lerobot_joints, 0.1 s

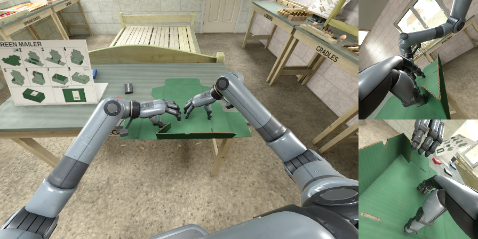R joints 21 43 -12 104 74 -81 -40, 563 -229 797, 3 1 -100, 38 92 2, 90, tips 17 -7 123, 28 100 125, 6 100 124, -17 100 121. L joints 31 24 -30 106 84 -61 -42, 509 -87 861, 2 -54 -84, -2 84 -54, 51, tips 16 -12 124, 27 -80 125, 6 -81 124, -16 -80 121. Torso joints 550. Base. Head -15 48. Camera 122 -19 1304, 65 -17 -74, -26 -97 0
{"right_j1.pos": 21.2, "right_j2.pos": 43.4, "right_j3.pos": -11.8, "right_j4.pos": 103.7, "right_j5.pos": 73.6, "right_j6.pos": -80.5, "right_j7.pos": -39.7, "right_grip.pos": 94, "right_thumb_x.pos": 16.8, "right_thumb_y.pos": -6.8, "right_thumb_z.pos": 123.4, "right_index_x.pos": 28.5, "right_index_y.pos": 100.1, "right_index_z.pos": 124.8, "right_middle_x.pos": 5.6, "right_middle_y.pos": 100.2, "right_middle_z.pos": 124.5, "right_ring_x.pos": -17.4, "right_ring_y.pos": 100.1, "right_ring_z.pos": 121.5, "left_j1.pos": 30.7, "left_j2.pos": 23.7, "left_j3.pos": -29.7, "left_j4.pos": 106.0, "left_j5.pos": 84.4, "left_j6.pos": -61.0, "left_j7.pos": -42.2, "left_grip.pos": 53, "left_thumb_x.pos": 16.4, "left_thumb_y.pos": -12.5, "left_thumb_z.pos": 123.6, "left_index_x.pos": 26.5, "left_index_y.pos": -79.8, "left_index_z.pos": 124.6, "left_middle_x.pos": 5.6, "left_middle_y.pos": -80.6, "left_middle_z.pos": 124.4, "left_ring_x.pos": -15.6, "left_ring_y.pos": -80.4, "left_ring_z.pos": 121.1, "t1.pos": 550.2, "forward.pos": 0.0, "left.pos": 0.0, "turn_left.pos": 0.0, "pan.pos": -14.9, "tilt.pos": 48.1}

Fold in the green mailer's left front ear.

{"right_j1.pos": 21.1, "right_j2.pos": 42.9, "right_j3.pos": -13.0, "right_j4.pos": 101.8, "right_j5.pos": 73.4, "right_j6.pos": -80.5, "right_j7.pos": -40.7, "right_grip.pos": 95, "right_thumb_x.pos": 16.9, "right_thumb_y.pos": -6.0, "right_thumb_z.pos": 123.0, "right_index_x.pos": 28.4, "right_index_y.pos": 100.1, "right_index_z.pos": 124.8, "right_middle_x.pos": 5.6, "right_middle_y.pos": 102.0, "right_middle_z.pos": 126.1, "right_ring_x.pos": -17.3, "right_ring_y.pos": 99.6, "right_ring_z.pos": 121.4, "left_j1.pos": 31.9, "left_j2.pos": 22.7, "left_j3.pos": -30.8, "left_j4.pos": 105.1, "left_j5.pos": 87.7, "left_j6.pos": -64.0, "left_j7.pos": -44.7, "left_grip.pos": 52, "left_thumb_x.pos": 16.7, "left_thumb_y.pos": -14.2, "left_thumb_z.pos": 123.7, "left_index_x.pos": 26.5, "left_index_y.pos": -79.8, "left_index_z.pos": 124.3, "left_middle_x.pos": 5.6, "left_middle_y.pos": -80.7, "left_middle_z.pos": 124.4, "left_ring_x.pos": -15.7, "left_ring_y.pos": -80.3, "left_ring_z.pos": 121.1, "t1.pos": 549.2, "forward.pos": 0.0, "left.pos": 0.0, "turn_left.pos": 0.0, "pan.pos": -14.9, "tilt.pos": 48.1}
